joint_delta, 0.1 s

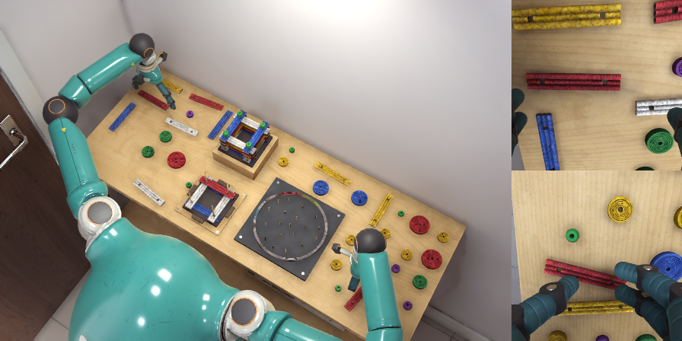R joints 131 118 -91 127 107 -91 28, 371 -390 85, 1 0 -100, 99 15 1, 32, tips 0 -25 146, 12 24 147, -12 24 147. L joints 113 88 -77 78 -79 94 -77, 562 443 72, -1 1 -100, -7 -100 -1, 126, tips 0 74 145, 12 -73 147, -12 -73 146. Torso joints 343. Base. Camera -187 -463 1612, 39 27 -88, 54 -84 -2

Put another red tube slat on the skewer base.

R500500500500500500500501t500500500i500499500m500500500 L493478499423491501448500t500499500i500501500m500500500
